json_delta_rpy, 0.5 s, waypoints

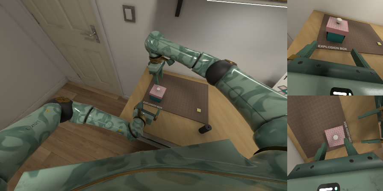R 511 -157 994, -16 -20 -97, -80 60 1, 55. L 394 -87 880, 74 -52 -43, -57 -82 0, 110. Base. Camera 120 -10 1415, 56 -8 -83, -14 -99 0

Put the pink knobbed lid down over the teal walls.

{"done": true}
